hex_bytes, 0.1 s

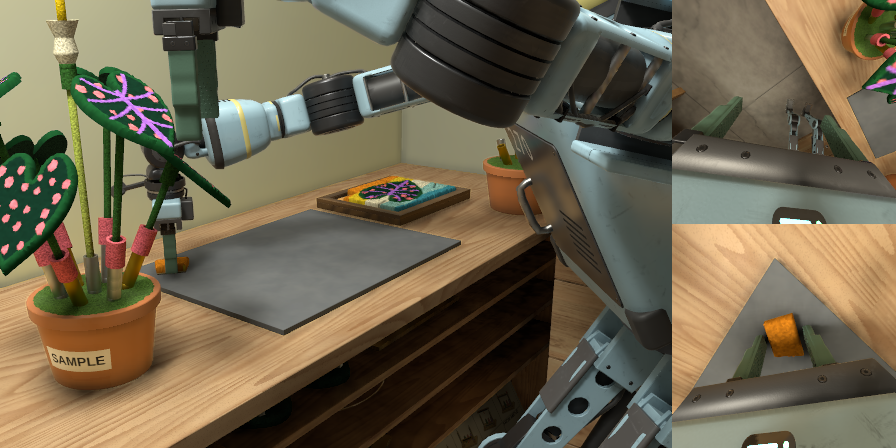R -304 443 1242, -1 100 -1, -22 1 97, 52. L -126 97 664, 0 100 1, -4 -1 100, 110. Base. Camera 470, 0 29 96, 100 2 0

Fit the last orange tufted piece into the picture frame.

8007FE7FC800800800A97800800800800800800000800800800
